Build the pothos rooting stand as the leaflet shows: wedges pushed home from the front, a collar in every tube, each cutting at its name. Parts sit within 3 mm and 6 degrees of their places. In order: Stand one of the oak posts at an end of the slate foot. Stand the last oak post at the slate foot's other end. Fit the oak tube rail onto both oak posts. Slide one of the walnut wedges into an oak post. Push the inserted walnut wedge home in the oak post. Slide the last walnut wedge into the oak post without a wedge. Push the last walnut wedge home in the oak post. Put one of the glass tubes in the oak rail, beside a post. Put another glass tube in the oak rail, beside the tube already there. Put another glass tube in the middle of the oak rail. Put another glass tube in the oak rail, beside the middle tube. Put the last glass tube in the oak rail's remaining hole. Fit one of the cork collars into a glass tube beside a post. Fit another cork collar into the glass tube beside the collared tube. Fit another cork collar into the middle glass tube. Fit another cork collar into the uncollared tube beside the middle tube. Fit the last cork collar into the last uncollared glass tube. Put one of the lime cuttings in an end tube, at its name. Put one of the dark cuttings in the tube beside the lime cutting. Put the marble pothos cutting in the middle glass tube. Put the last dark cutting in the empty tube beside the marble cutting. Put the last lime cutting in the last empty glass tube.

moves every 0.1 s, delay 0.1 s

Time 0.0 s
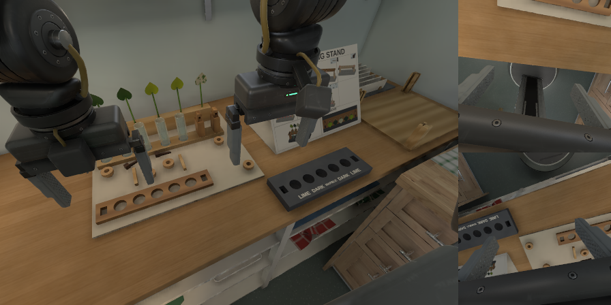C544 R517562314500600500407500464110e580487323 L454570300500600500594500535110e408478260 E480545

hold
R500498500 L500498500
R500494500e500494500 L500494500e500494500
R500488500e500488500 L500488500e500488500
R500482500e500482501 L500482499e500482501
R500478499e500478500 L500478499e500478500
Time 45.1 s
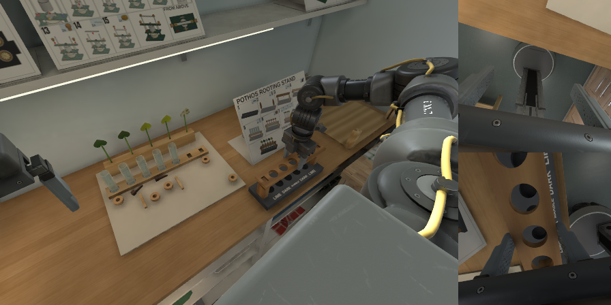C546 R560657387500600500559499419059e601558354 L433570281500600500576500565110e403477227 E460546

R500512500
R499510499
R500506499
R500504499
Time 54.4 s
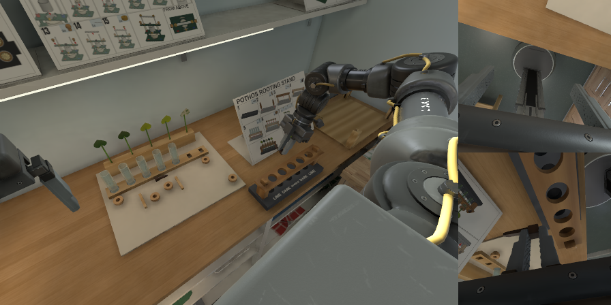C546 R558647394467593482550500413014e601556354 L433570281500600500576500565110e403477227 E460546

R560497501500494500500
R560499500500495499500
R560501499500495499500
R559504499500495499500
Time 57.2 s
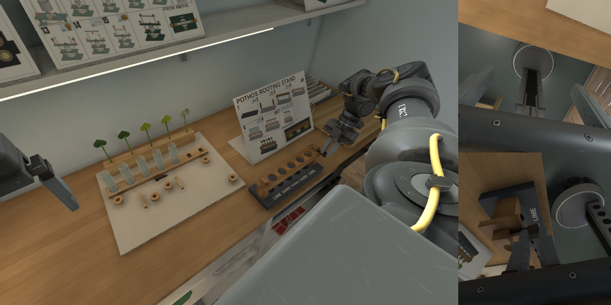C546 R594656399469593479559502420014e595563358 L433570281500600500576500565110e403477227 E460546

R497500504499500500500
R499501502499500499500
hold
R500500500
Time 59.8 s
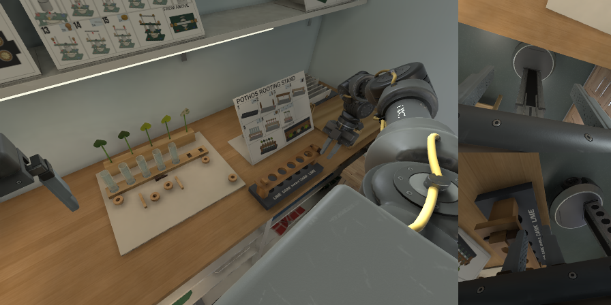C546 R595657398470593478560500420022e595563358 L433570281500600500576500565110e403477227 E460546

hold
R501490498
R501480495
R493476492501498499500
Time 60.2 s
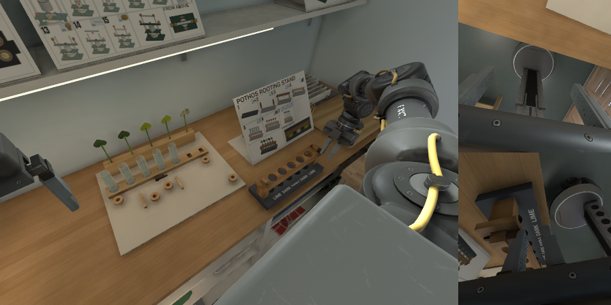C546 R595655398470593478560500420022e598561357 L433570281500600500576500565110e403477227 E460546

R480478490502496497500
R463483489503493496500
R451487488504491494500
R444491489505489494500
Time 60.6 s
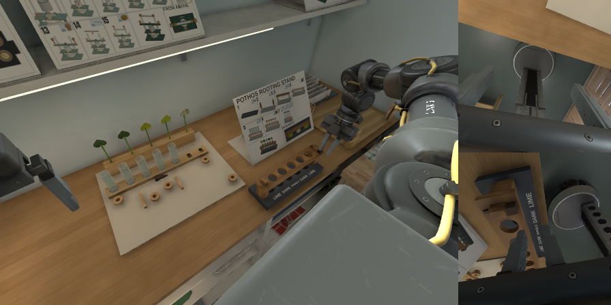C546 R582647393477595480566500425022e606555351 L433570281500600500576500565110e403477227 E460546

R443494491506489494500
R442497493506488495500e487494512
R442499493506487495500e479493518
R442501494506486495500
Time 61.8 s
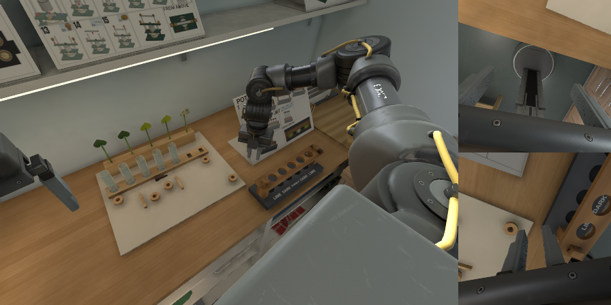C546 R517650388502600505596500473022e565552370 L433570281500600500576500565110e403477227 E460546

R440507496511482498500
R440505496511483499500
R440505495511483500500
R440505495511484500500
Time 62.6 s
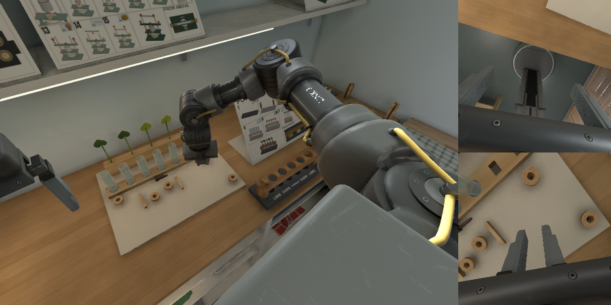C546 R469655384494594533598500519022e523557368 L433570281500600500576500565110e403477227 E460546

R439508497510484503500
R439510498510485504500
R440514499509485504500
R444520501508486504500
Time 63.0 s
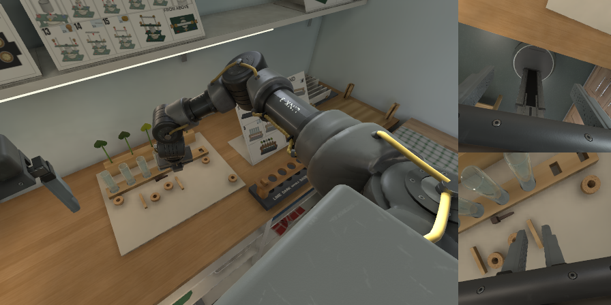C546 R442660383481588543591500542022e506563361 L433570281500600500576500565110e403477228 E460546

R449526502507487504500
R465529503505492503500
R480528504503495502500
R492518504
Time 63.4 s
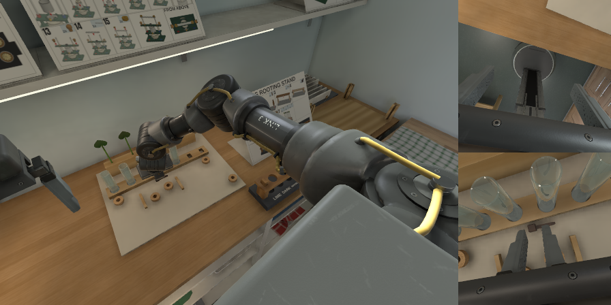C546 R427669383472585546585500552022e496573353 L433571281500600500576500565110e403477228 E460546

R499507502
R502501501
hold
hold
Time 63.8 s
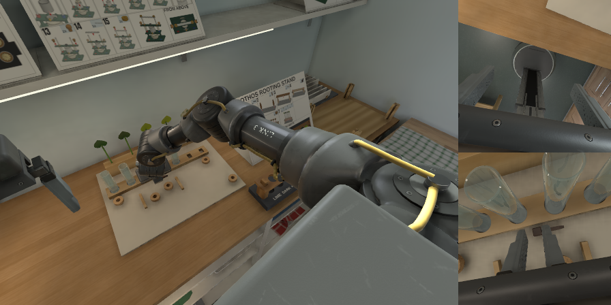C546 R426672384471584546584500554022e495575353 L433570281500600500576500565110e403478228 E460546

hold
R499506502
R499512503
R499516503
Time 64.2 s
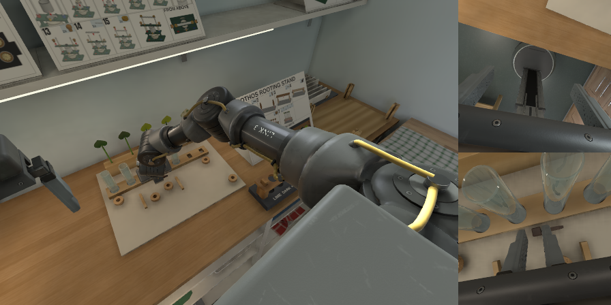C546 R426675385471584546584500554022e495577352 L433570281500600500576500565110e403478228 E460546

R499514503
R499511502
R499506501
hold
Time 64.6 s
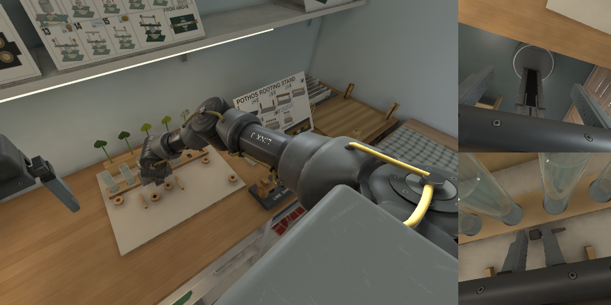C546 R425679385471584546584500554022e494581350 L433570281500600500576500565110e403477227 E460546

hold
R501500500500501501478
hold
R500500500500500500500
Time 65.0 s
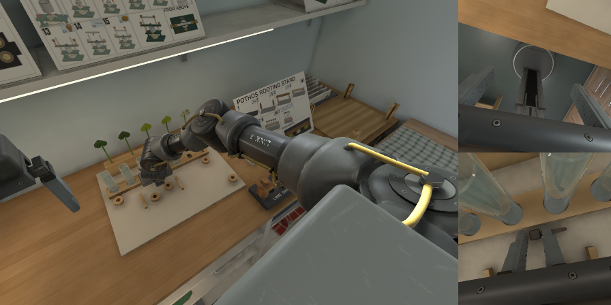C546 R425679386471584546585501553014e494581350 L433570281500600500576500565110e403478228 E460546

R500500500e495496499
Re497498500
hold
hold
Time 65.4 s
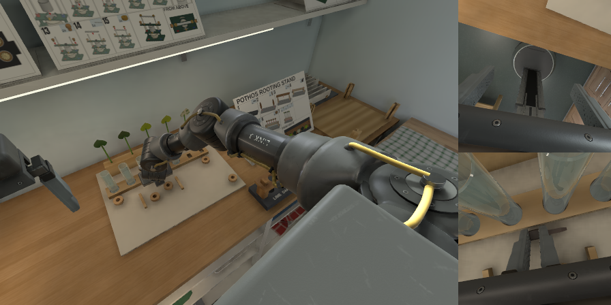C546 R425679386471584546585500553014e494580350 L433570281500600500576500565110e403477227 E460546

hold
R501488500
R504476499500498500500
R514465496500493500500
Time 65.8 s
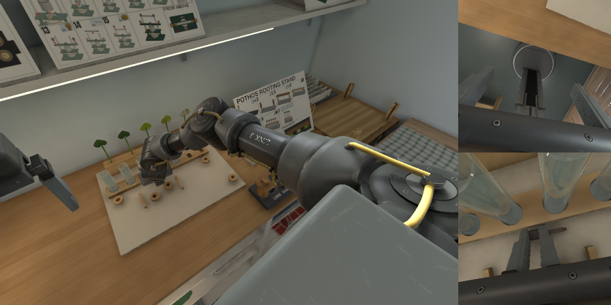C546 R426676385471584546584500553014e495576352 L433570281500600500576500565110e403477227 E460546

R526464491500487500500
R536464489500483500500e554466534
R542468489499480500500e561470531
R544473489499479500500e563475525
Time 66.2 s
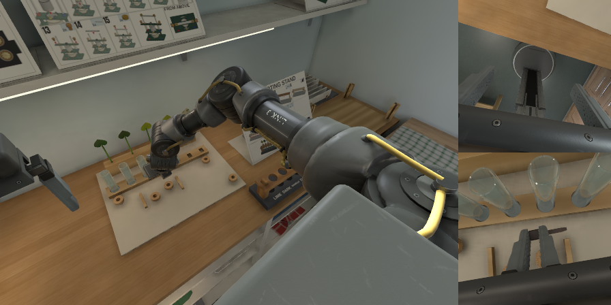C546 R436662382463584541574500567014e514563365 L433570281500600500576500565110e403477227 E460546

R545477488499479500500e568484520
R546479488500480500500e570489515
R549482488500479500500
R550483488499479500500e572493504
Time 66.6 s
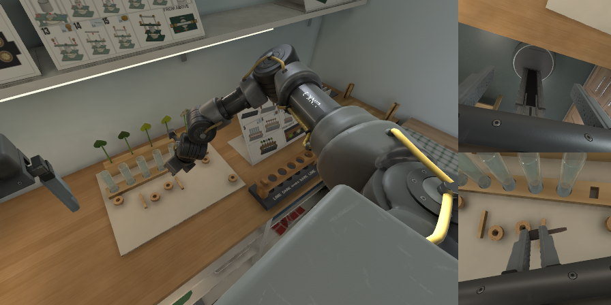C546 R454653378454584529552499585014e540557371 L433570281500600500576500565110e403477227 E460546

R552485488499479500500e571495498
R554486487499479500500e570495493
R554487486500479500500
R555487485500479500500
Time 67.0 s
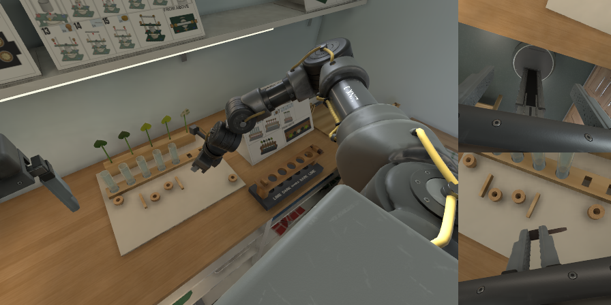C546 R477646373447584513523500597014e567554369 L433570281500600500576500565110e403477227 E460546

R555487483499479500500e567499479
R555487482499479500500
R555488480500479500500
R554489480500479500500
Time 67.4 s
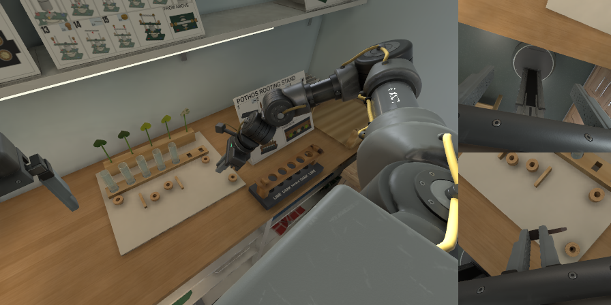C546 R496641367445584500499500600014e592553360 L433569281500600500576500565110e403477227 E460546

R553493480499479499500
R551497481499480499500
R551502482499480500500
R551508483500479500500
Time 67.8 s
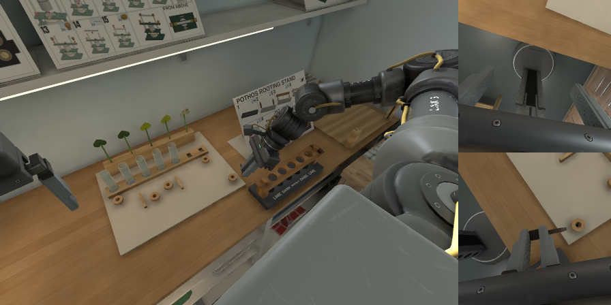C546 R517639359448584485472500596014e608555349 L433569281500600500576500565110e403477227 E460546

R550513484500479500500
R547521485500480499500
R540528488499484499500
R527532493499489499500
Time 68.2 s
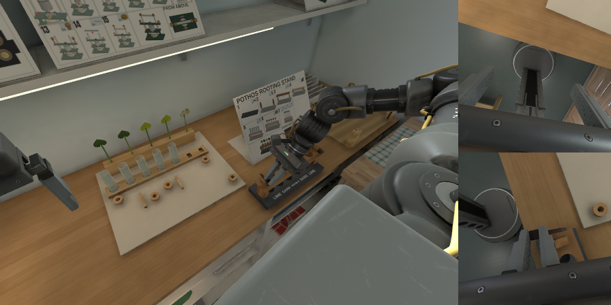C546 R536645353453584471447499585014e615556343 L433569281500600500576500565110e403477227 E460546

R513530497
R504519499
hold
R500500500501500500500
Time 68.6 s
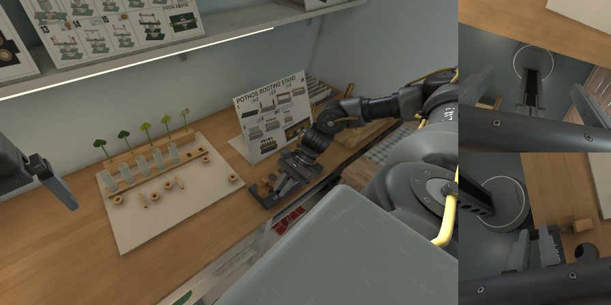C546 R541654352456584467441500581014e613557345 L433569281500600500576500565110e403477227 E460546

hold
hold
R499501502501499500500
R497502504501499501500
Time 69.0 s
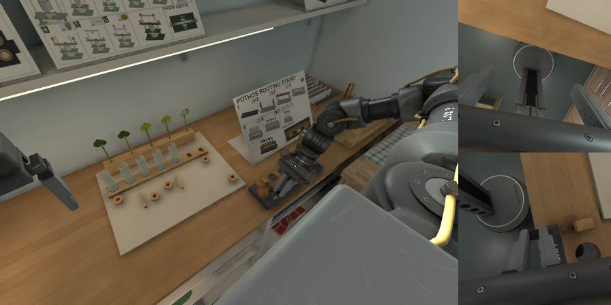C546 R541654352456584468441499580014e612557346 L433569281500600500576500565110e403477227 E460546

R496502505
R496502505
R495501506
R494500508
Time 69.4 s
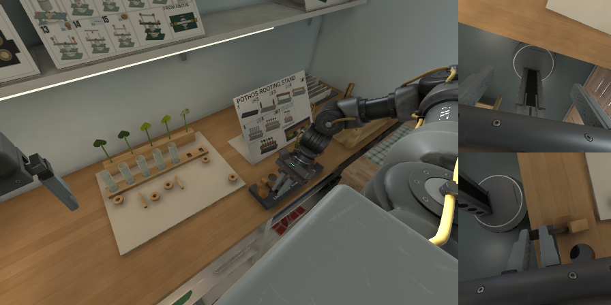C546 R540655354456584468440499580014e611557347 L433569281500600500576500565110e403477227 E460546

hold
hold
hold
hold
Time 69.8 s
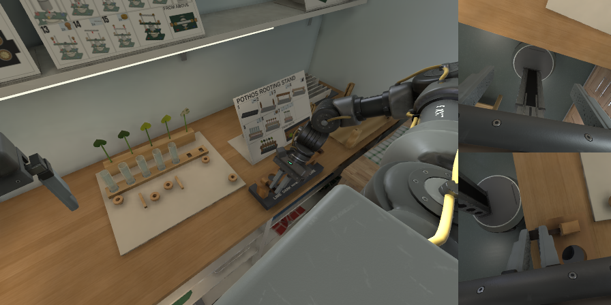C546 R538655356456584468440499580014e610557348 L433569281500600500576500565110e403477227 E460546

R498500503
R496500505
R495500507
R495500506
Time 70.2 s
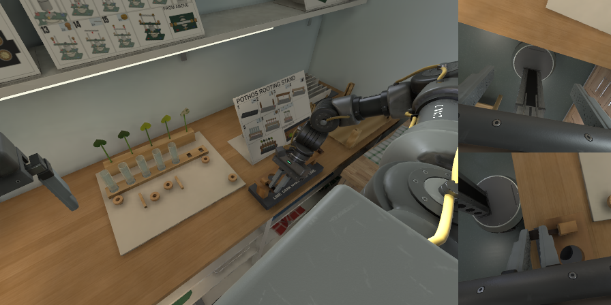C546 R537655357455584468440499580014e608557350 L433569281500600500576500565110e403477227 E460546

R497500504500500499500
R498500502499500499500
hold
hold
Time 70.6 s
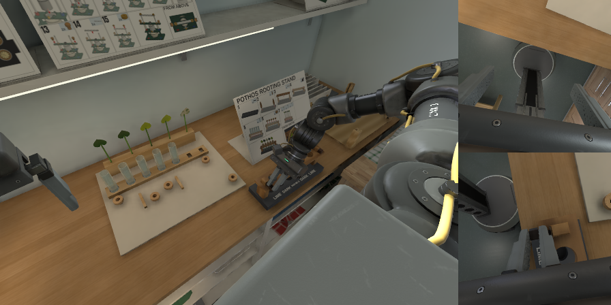C546 R536655359456584468440500580014e606557351 L433569281500600500576500565110e403477227 E460546

hold
R500500499500500500510
R500500499500500500508
hold
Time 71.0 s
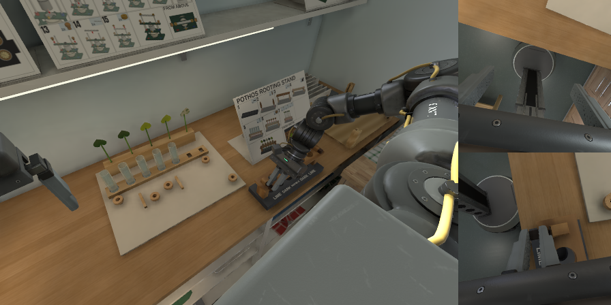C546 R536655359456584468440500580022e606557351 L433569281500600500576500565110e403477227 E460546

hold
R500496500
R501490499
R503487495
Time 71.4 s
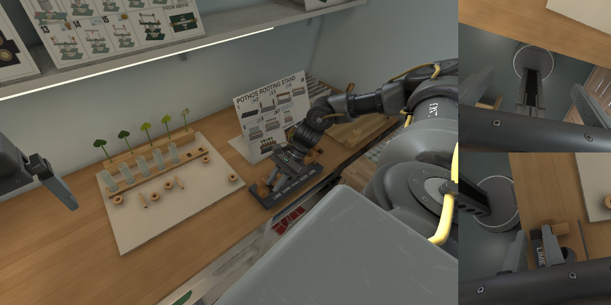C546 R536654359456584468440500580022e607557350 L433569281500600500576500565110e403477227 E460546

R507491488
R509497483
R510502483
R507507488
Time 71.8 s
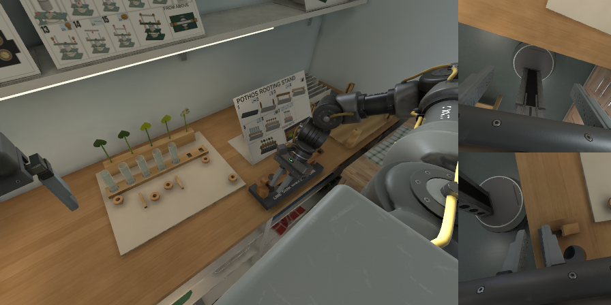C546 R539652353456584468440500580022e612557346 L433569281500600500576500565110e403477227 E460546

R503513495
R499514501
R495508507
R493502509
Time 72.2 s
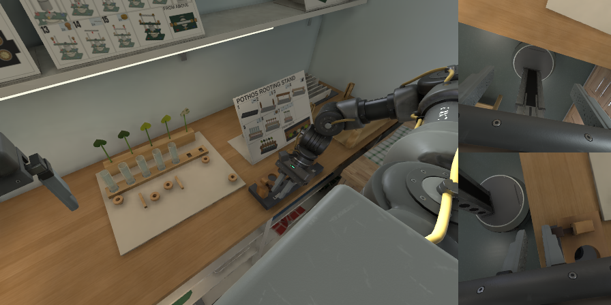C546 R540656353456584467440500580022e610558347 L433569281500600500576500565110e403477227 E460546

R492500510
R494500507
hold
R499499502
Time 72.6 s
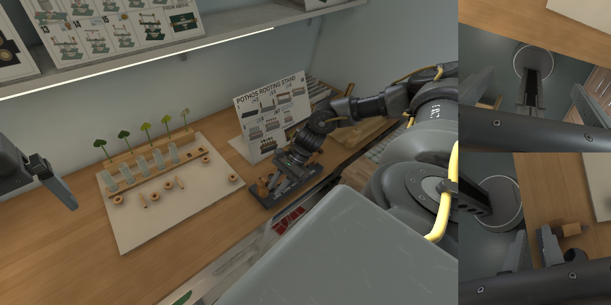C546 R537656356456584467440500580022e608558350 L433569281500600500576500565110e403477227 E460546

hold
hold
R500500500
R501494498
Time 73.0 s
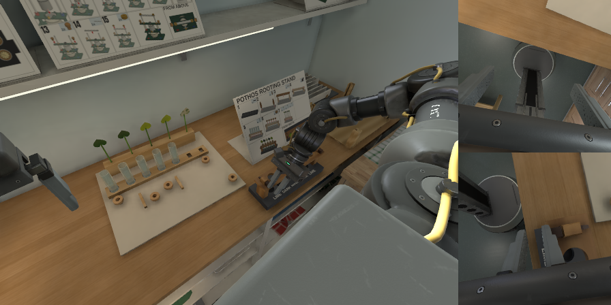C546 R537656356456584467440500580022e608558350 L433569281500600500576500565110e403477227 E460546

R502483496
R497473498500502500500
R486470503500505500500
R471471511499509500524
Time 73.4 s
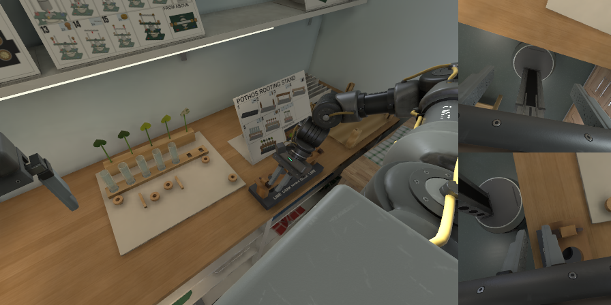C546 R536648356455584469443500582022e611556347 L433569281500600500576500565110e403477227 E460546

R457474520499513501500
R449479526499515501500
R446484529500517501500e472492523
R445489531500518501500e466493523
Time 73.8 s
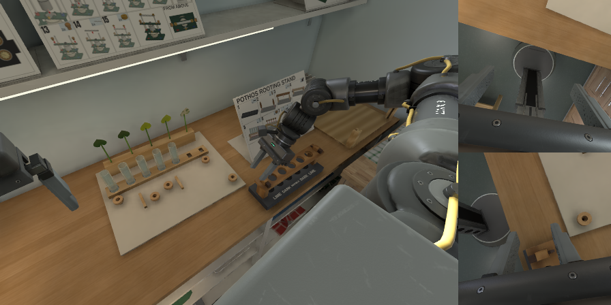C546 R515639366449583479463500593046e603555353 L433570281500600500576500565110e403477227 E460546

R445493531500518502500
R445497532500519502500
R445499533500519502500
R445501533500520501500
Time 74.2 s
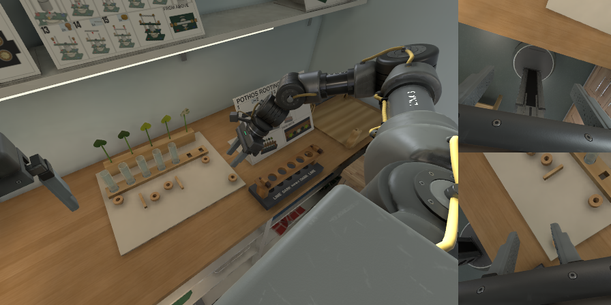C546 R495637377444582490484500599046e588554362 L433570281500600500576500565110e403477227 E460546

R445501533500520501500
R445501532501520502500
R446501532501519502500e451505514
R447503532501518501500e446503512
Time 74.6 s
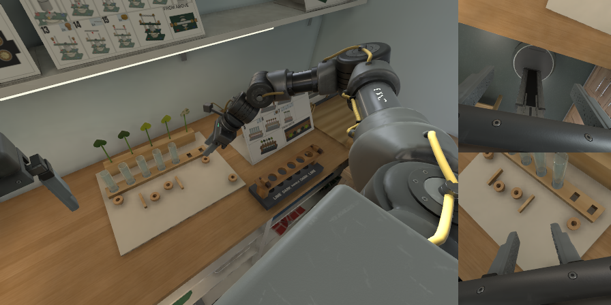C546 R474638390442581505510501599046e570556369 L433570281500600500576500565110e403477227 E460546

R446504532501516500500
R447509531501514500500
R449515530501511500500
R457520526501508500500
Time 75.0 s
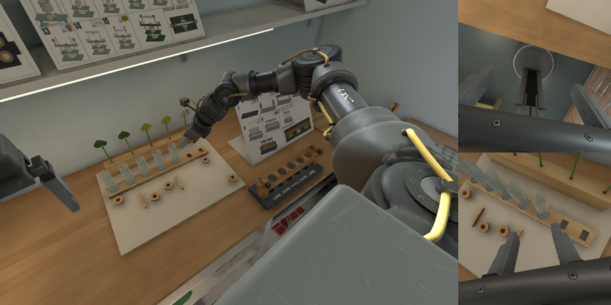C546 R453641402443581516529501596046e546560371 L433570281500600500576500565110e403477227 E460546

R469524518501505500500
R482521511
R494512504
R500504501
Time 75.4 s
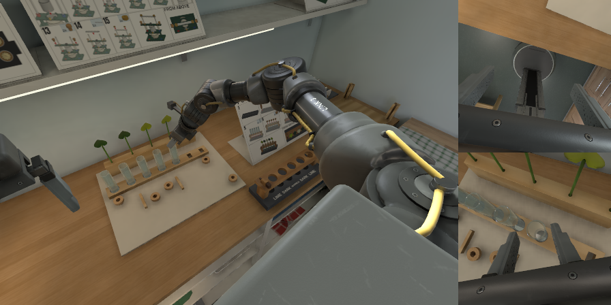C546 R444649407444581519533500594046e534566369 L433570281500600500576500565110e403477227 E460546

hold
hold
R497508501500500499500
R494515502
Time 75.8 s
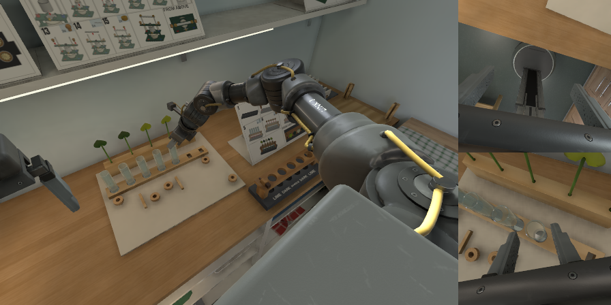C546 R443650407444581520533500594046e533566369 L433570281500600500576500565110e403477227 E460546

R493519502
R494517503
R496512502
R498507501
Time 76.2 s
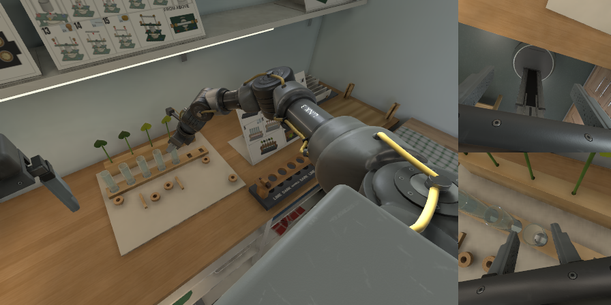C546 R441656408445581519533500594046e529571368 L433570281500600500576500565110e403477227 E460546

hold
hold
hold
R499499500500500500476
hold
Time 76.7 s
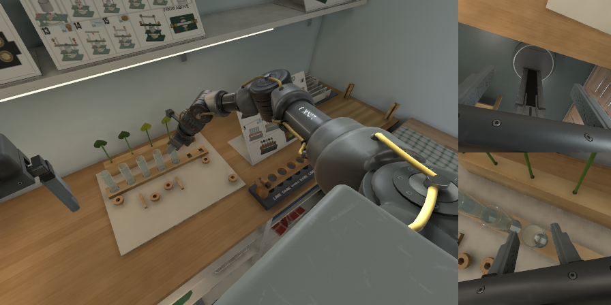C546 R441657408445581519533500594046e528572367 L433570281500600500576500565110e403477227 E460546

R500500500
hold
hold
hold
hold
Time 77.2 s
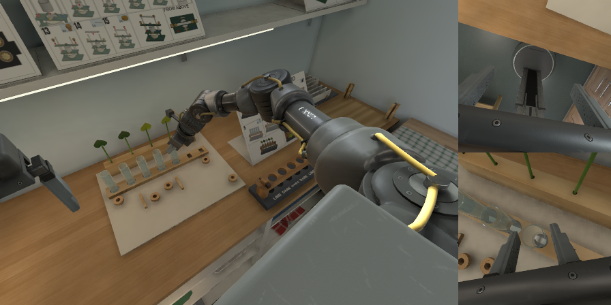C546 R441657408445581519533500594032e528572367 L433570281500600500576500565110e403477227 E460546

hold
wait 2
R500489500
R501477499
R508469497
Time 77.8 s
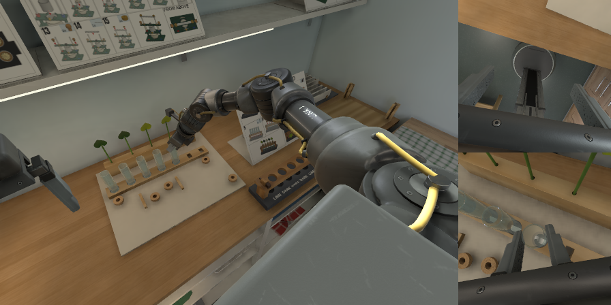C546 R441653408445581520533500594031e529569368 L433570281500600500576500565110e403477227 E460546

R519468492500499500500
R532469488500498500500
R542470484500497500500
R549474482499496500500
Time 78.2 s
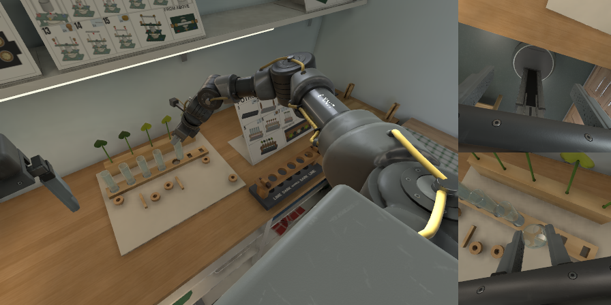C546 R454640403445581519531499595031e545560371 L433570281500600500576500565110e403477227 E460546

R550478481499495500500e556480498
R551481481499495500500
R552483480499495500500
R553485480499495500500
